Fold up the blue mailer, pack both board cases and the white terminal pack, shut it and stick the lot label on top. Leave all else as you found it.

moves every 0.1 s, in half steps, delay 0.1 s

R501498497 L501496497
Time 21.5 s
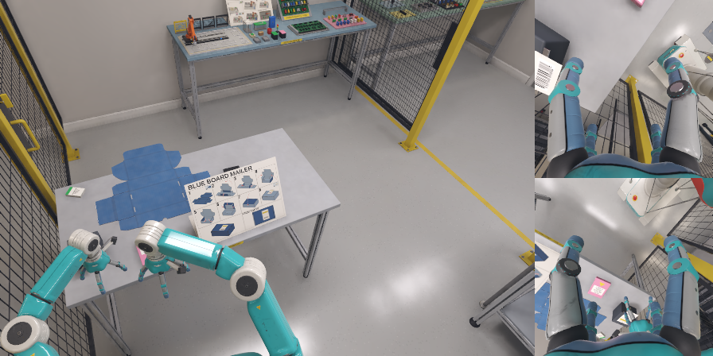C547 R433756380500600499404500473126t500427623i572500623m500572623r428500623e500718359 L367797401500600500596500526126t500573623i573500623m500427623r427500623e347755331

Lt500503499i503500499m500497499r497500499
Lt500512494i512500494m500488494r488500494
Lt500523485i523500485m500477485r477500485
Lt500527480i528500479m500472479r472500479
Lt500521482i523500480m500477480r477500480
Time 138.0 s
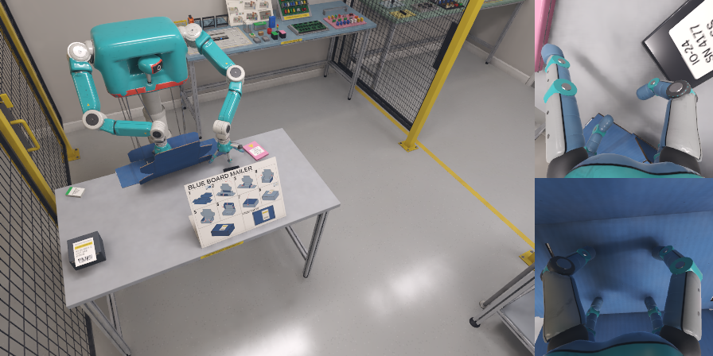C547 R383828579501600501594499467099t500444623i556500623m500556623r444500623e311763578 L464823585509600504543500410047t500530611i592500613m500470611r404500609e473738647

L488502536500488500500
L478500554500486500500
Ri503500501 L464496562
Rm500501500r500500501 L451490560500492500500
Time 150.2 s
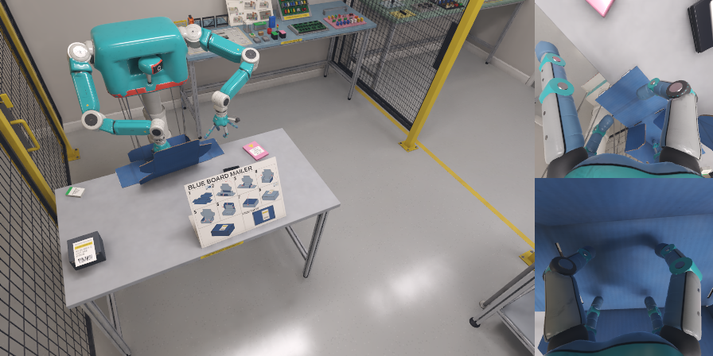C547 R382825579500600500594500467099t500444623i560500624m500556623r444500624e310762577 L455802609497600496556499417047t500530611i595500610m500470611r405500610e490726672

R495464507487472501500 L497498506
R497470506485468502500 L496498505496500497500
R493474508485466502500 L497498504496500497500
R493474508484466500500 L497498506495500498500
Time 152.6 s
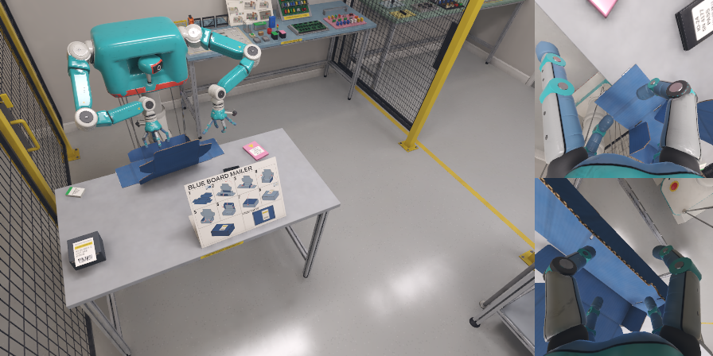C547 R371812595516593467587503549099t500444623i557500624m500556623r444500623e305755570 L452800615504597478556479420047t500530611i594500610m500470611r405500610e492726682

R517544472 L498496505497500499500
R516542475 L498496505496500497500
R511540482 L497498506495500498500
R504538491 L497498506
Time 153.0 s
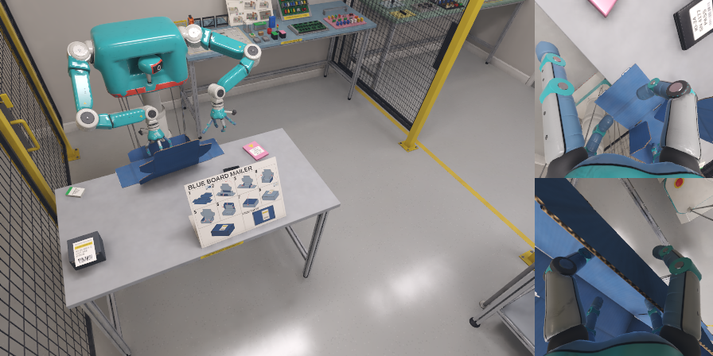C547 R375822590515593467587503549099t500444623i557500624m500556623r444500623e305757571 L452800616505597475556477420047t500530611i594500610m500470611r405500610e492726683

R501528497 L497496506497500499500
R499518498 L498496505496500497500
R497516499501500502500i499500499 L498498505495500498500
R497516499505500504500m500501501 L497498504495500498500
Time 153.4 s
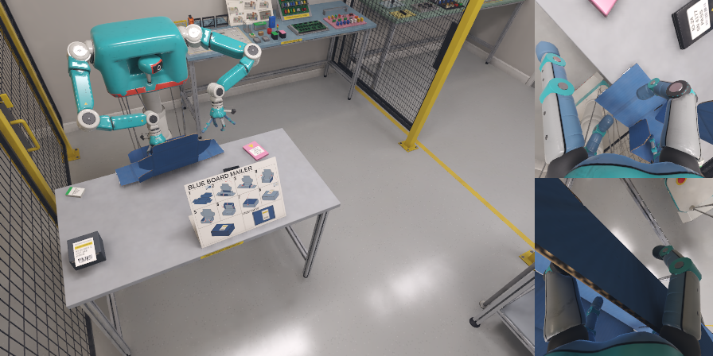C547 R376828589517593467587502549098t500444623i557500624m500555623r444500623e305759573 L451800617506596472556474421047t500530611i594500610m500470611r405500610e492727685

R498514501506500506500
R497516499507500505500
R496518500507500505500
R496518500507500508500t500501500m500502501
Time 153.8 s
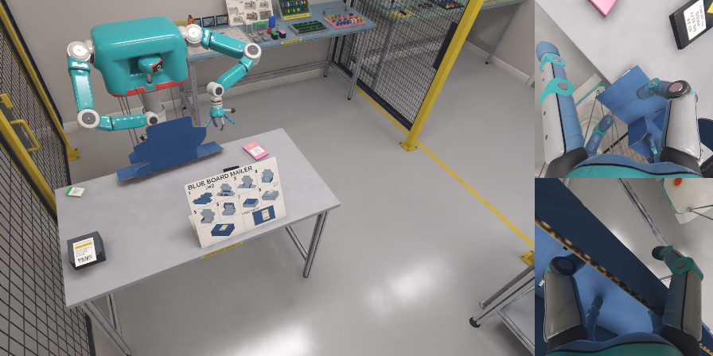C547 R376829589516594470587501549099t500443623i556500623m500555623r443500623e305759573 L451800617507595470555471422047t500530611i594500610m500470611r405500610e492727686

R496520500r501500501
hold
Rt500502500
Rm500503501 L502498499
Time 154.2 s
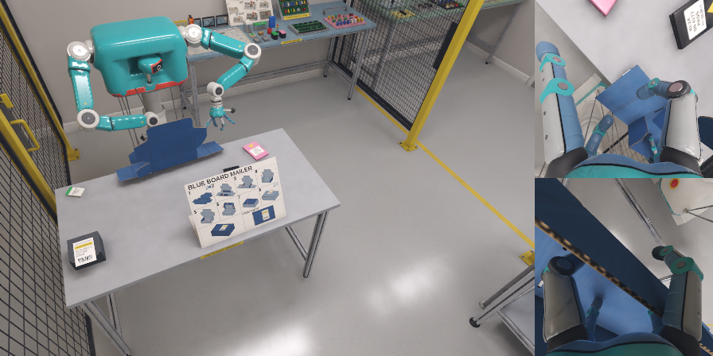C547 R376829589515595472587501549099t500443623i556500623m500555623r443500623e305759573 L451800617507595470555472422047t500530611i594500610m500470611r405500610e492727686

Rr502500501 L505496497499502498500
R496522500497500502500i500500501 L517482486496510489500
R496522500491500500500t500503501 L531470473491518480500
R497524499488500500500r503500501 L537464468488522475500
R496524497486500499500m500504501 L539470464485524474500
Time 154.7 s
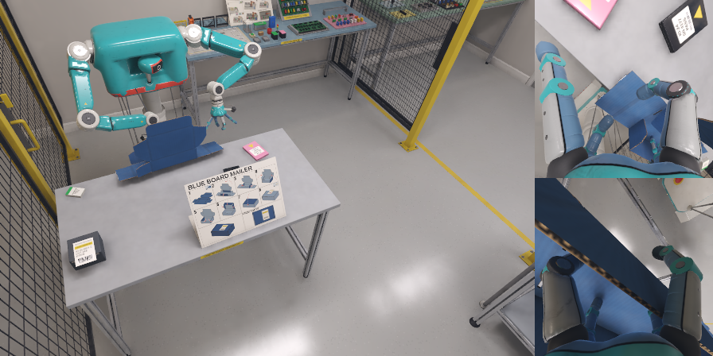C547 R376829589517593468587501549099t500443623i556500623m500555623r443500623e305760573 L454797615512593466547465419047t500530611i594500610m500470611r405500610e493725685

R496524497486500499500 L536490454489526481500e502488492
R498524497488500500500t500504501r503500502 L535514444493526488500e498498480
R499522494494500501500r504500502 L525542431496528497500e493514467
R499520494 L515558425499530503500
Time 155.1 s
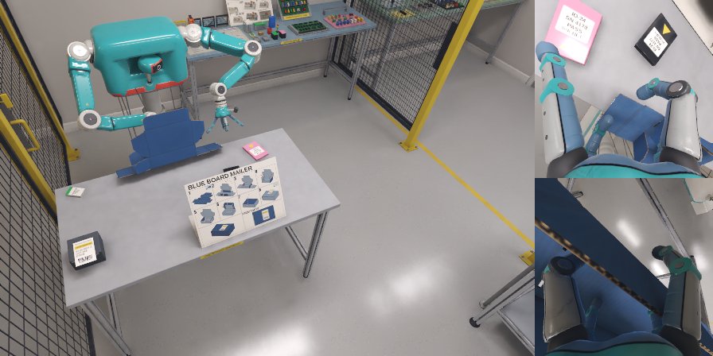C547 R375830590522588457587502549099t500443623i556500624m500555623r442500623e304762575 L462794605518588456526453416047t500530611i594500610m500470611r405500610e493723683

Rm500505501r504500501 L489548419504530503500
Rt500504501 L459528415503528501500
Rr505500501 L433512425503524501500
Rt500505501i500500499 L423502445504520503500e471514432
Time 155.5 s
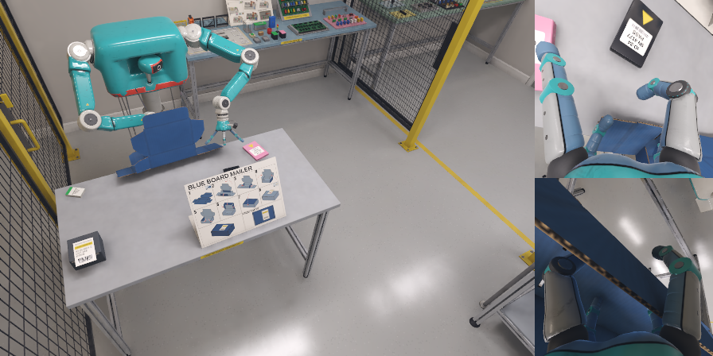C547 R375830590523587456587502549099t500443623i556500624m500555623r443500624e304763576 L459804589507589454507454412047t500530611i594500610m500470611r405500610e489728670

Rr505500500 L430498473504514503500e478506453
Rm500506500 L445498496503510501500
L465502511502506499500r499500499
Rr506500501 L484502512501504497500r498500498
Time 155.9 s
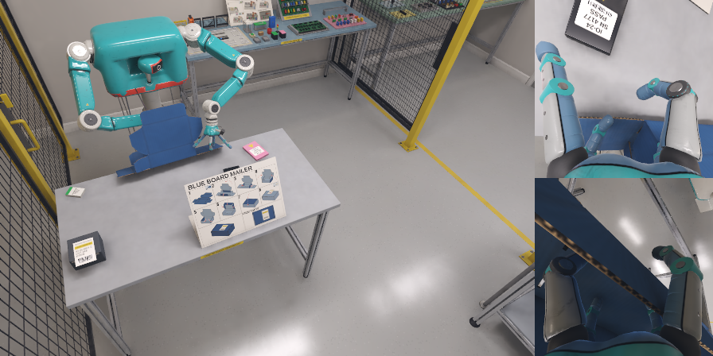C547 R375830590523587456587502549099t500443623i556500623m500556624r442500623e304762576 L444804582501590456498456410047t500530611i594500610m500470611r406500610e484731660

Rt500505500 L497500502500502500500
L507498492
Rr507500501 L515500489499498503500r496500496
L521502493499496503500r497500497
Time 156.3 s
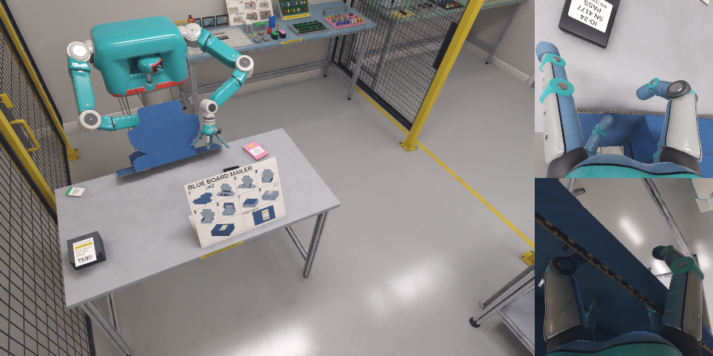C547 R375830590523587456587502549099t500443623i556500623m500556624r442500623e304762576 L442805583501590456496456410047t500530611i594500610m500470611r406500611e484731660

Rt500506501i500500501 L541504504500492500500
L563502518499488498500r497500497
Rm500506500r508500502 L573498539496484497500
Rm500506499 L573492560497478499500e530480570
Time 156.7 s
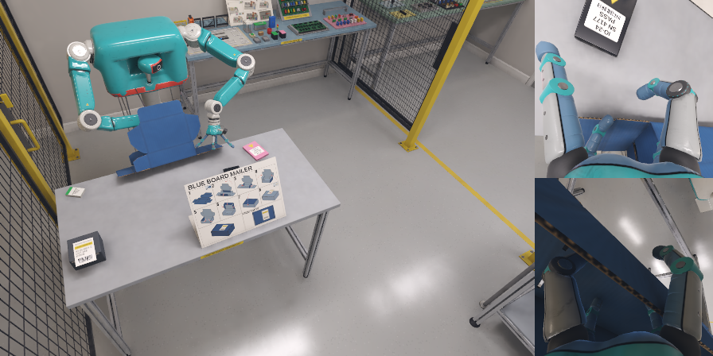C547 R375830590523587456587502549099t500443623i557500623m500556624r442500623e304762576 L450805584503589455501455411047t500530611i594500610m500470611r406500611e486730664

L557480573500472500500e529472571
Rm500507499r509500501 L535466579505470502500e523468565
L507450578511470503500e516464548
Rt500506500m500506500 L487446574516470505500e513460532
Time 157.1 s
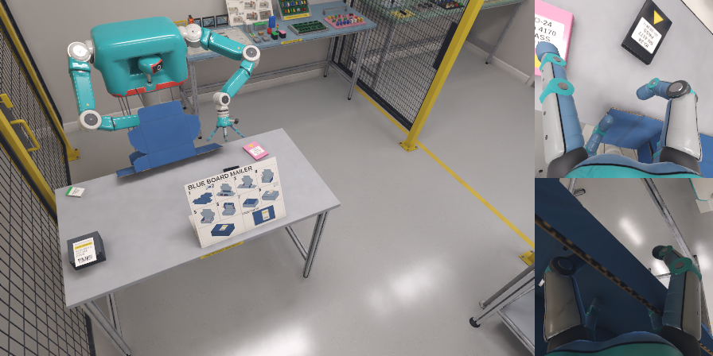C547 R375830590523587456587502549100t500443623i556500624m500556623r442500623e305763576 L462801599511589457518455412047t500530611i594500610m500470611r406500611e492725679

Rr510500501 L477466568515468510500
L475494562511468515500
L474514560506468519500
Ri499500499r511500501 L472522560505468520500
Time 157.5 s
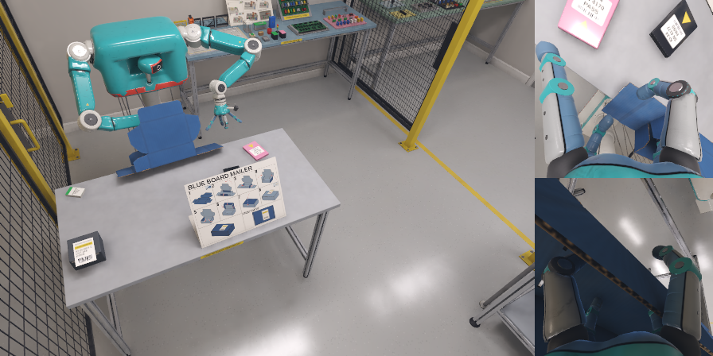C547 R375830590523587456587502549100t500444623i556500624m500557623r442500623e305763576 L458794615514594468540465415047t500530611i594500610m500470611r406500611e494720686

Rt500506501 L468526562505468520500
L467526560504468519500
Rm500505500 L466526558504468519500e496514530
Ri501500500r512500501 L466524554505470518500
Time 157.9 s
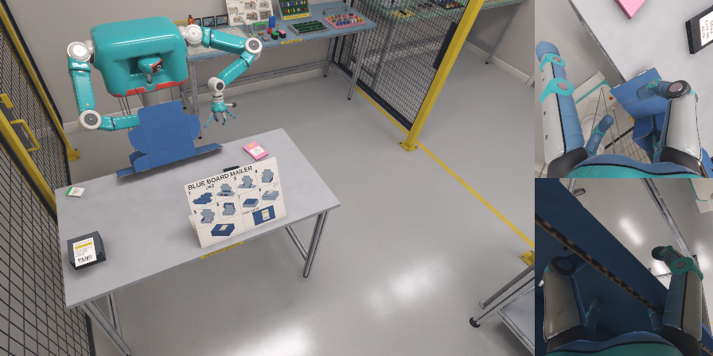C547 R375830590523587456587502549100t500444623i555500623m500557623r442500623e305763576 L451799629507596473564475427047t500530611i594500610m500470611r406500611e493724694

L479514532504480511500
L494504510
hold
Ri500500501m500505501r512500502
